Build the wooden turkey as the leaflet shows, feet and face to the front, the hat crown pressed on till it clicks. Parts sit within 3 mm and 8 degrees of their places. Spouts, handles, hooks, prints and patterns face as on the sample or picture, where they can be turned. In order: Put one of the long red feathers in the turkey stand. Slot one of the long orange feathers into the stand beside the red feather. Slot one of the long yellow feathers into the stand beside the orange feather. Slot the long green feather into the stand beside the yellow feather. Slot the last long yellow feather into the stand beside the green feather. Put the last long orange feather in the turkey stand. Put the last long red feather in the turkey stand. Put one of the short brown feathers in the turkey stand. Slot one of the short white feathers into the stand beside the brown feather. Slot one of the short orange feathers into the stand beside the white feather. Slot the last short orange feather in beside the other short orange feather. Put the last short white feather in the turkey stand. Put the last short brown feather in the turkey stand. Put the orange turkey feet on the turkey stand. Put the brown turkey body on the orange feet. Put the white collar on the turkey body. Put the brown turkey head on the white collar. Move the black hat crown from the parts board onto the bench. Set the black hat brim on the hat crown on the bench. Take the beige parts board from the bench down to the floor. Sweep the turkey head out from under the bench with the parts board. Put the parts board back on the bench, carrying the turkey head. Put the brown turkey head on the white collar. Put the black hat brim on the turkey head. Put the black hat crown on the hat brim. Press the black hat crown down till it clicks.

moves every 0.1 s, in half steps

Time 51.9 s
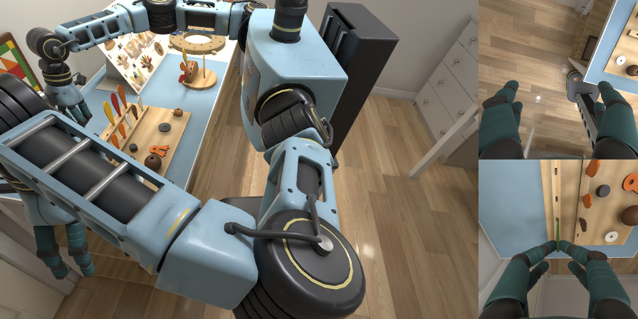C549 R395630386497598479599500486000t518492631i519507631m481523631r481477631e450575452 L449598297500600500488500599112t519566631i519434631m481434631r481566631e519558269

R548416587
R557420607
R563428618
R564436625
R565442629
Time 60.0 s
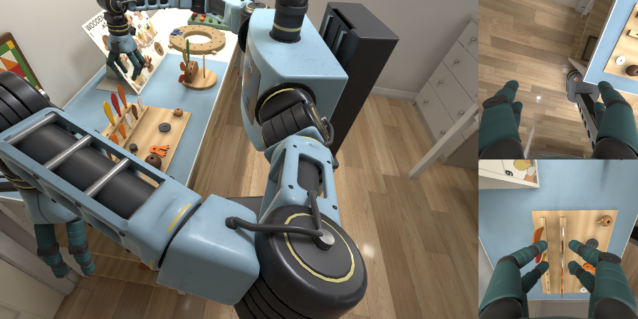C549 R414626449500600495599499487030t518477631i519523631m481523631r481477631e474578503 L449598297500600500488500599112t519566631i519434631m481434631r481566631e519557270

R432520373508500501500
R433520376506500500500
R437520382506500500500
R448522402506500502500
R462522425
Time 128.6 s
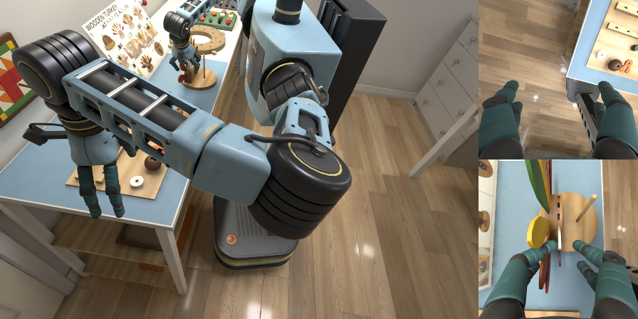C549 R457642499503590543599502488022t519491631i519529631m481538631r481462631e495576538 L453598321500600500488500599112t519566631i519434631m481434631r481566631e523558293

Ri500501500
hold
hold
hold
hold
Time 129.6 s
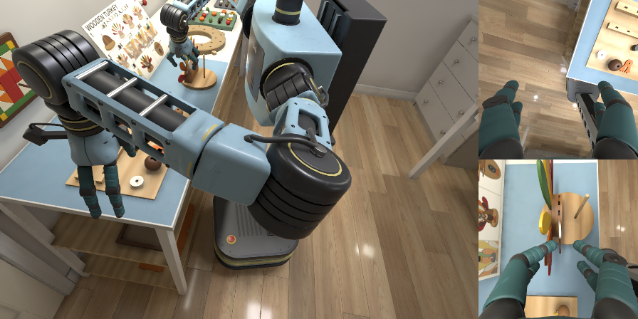C549 R456634493503590542599502488023t519491631i519530631m481538631r481462631e491572537 L453598321500600500488500599112t519566631i519434631m481434631r481566631e523558293

R473442419494500500500
R456464399489500500500
R443486383485500500500
R435506372480500500500e408472413
R432516369478500501500
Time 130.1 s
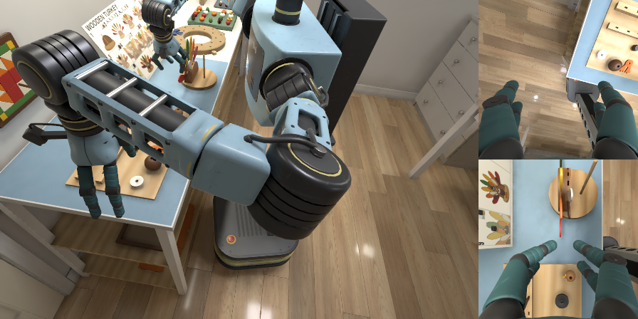C549 R446629472503593535599501488023t519491631i519530631m481538631r481462631e475565524 L452598320500600500488500599112t519566631i519434631m481434631r481566631e523558293

R431524366477500503500
R430526368477502503500
R430528368477500503500
R429530370477500503500
R429530370476500505500
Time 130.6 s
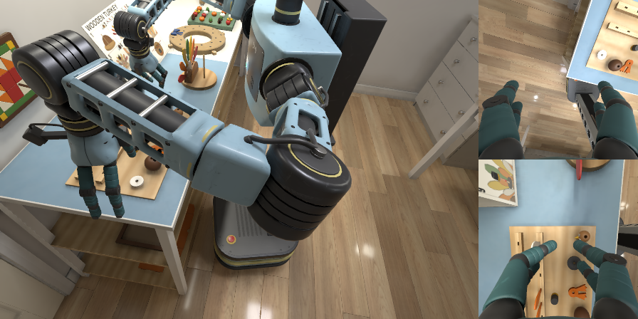C549 R433633449503597524599500487023t519491631i519530631m481538631r481462631e461565505 L453598320500600500488500599112t519566631i519434631m481434631r481566631e523558293

R429528370476500505500
R428526367476500505500
R430524368476500505500
R429522370476500505500
R432520378479500504500
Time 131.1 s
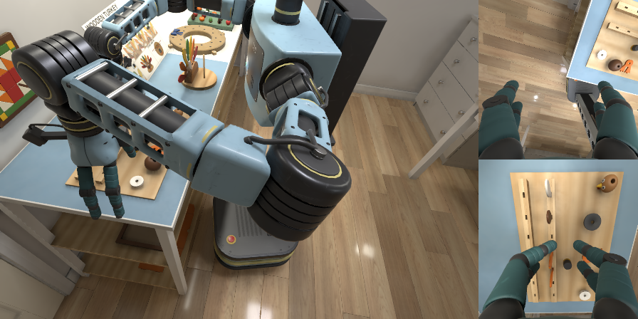C549 R418639420502600508599499487023t519491631i519530631m481538631r481462631e454571484 L453598320500600500488500599112t519566631i519434631m481434631r481566631e523558293

R443522398481500505500
R458522424485500505500
R474518454
hold
hold
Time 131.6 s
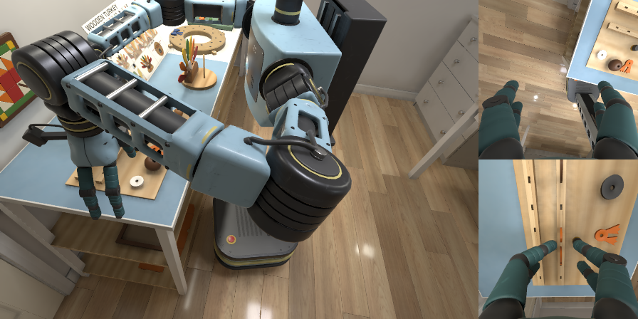C549 R411642407500600500599500487023t519491631i519530631m481538631r481462631e453576470 L453598320500600500488500599112t519566631i519434631m481434631r481566631e523558293

hold
hold
hold
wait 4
R502518505
R504536506
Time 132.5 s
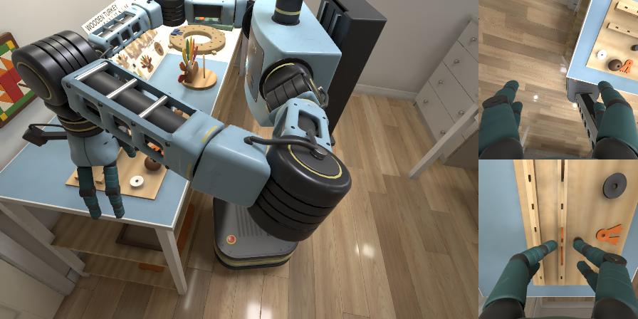C549 R411643407500600500599500487023t519491631i519530631m481538631r481462631e453576470 L453598320500600500488500599112t519566631i519434631m481434631r481566631e523558293

R513546505
R519540501500502500500
R517524501
R513512501
hold
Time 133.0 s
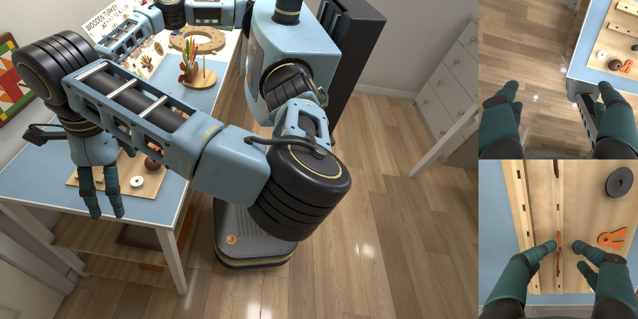C549 R413650407500600500599500486023t519491631i519530631m481538631r481462631e453579471 L453598320500600500488500599112t519566631i519434631m481434631r481566631e523558293

R504500502
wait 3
Rt500503499i500492500
Ri500491501
Ri500491501
Ri500490501
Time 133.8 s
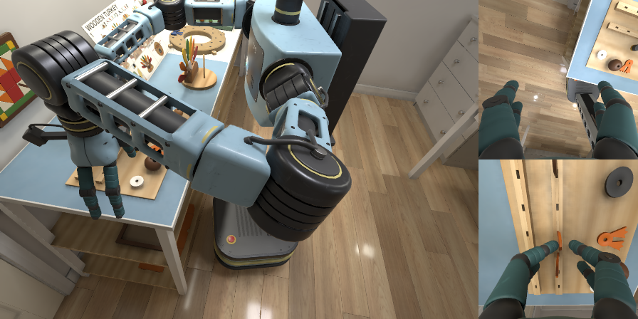C549 R413650407500600500599500486012t519493630i519522632m481538631r481462631e453579471 L453598320500600500488500599112t519566631i519434631m481434631r481566631e523558293

Ri500489499
Ri500488498
Ri500490498
hold
Ri500491498
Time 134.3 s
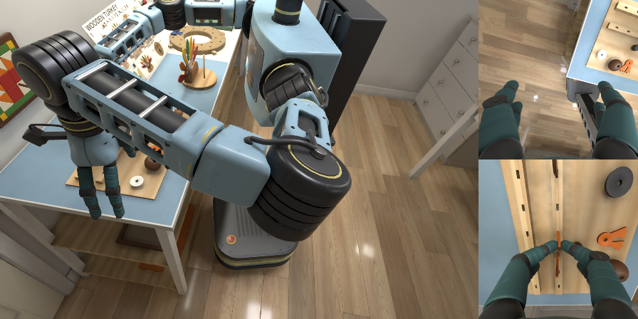C549 R413650407500600500599500486001t519493630i519510631m481538631r481462631e453579471 L453598320500600500488500599112t519566631i519434631m481434631r481566631e523558293

Rt500501500i500488497
Rt500502500i500487496
Rt500504499i500487495
Rt500507498i500487494
Rt500510496i500489494
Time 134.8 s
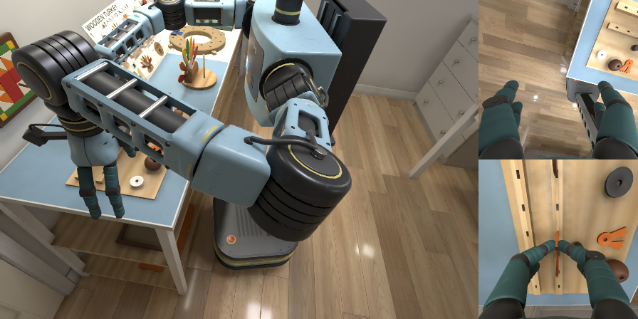C549 R413650407500600500599500486000t519490632i519506631m481538631r481462631e453579471 L453598320500600500488500599112t519566631i519434631m481434631r481566631e523558293

R503496503
R503480503
R501458503
R503432503
R504410506e501452507
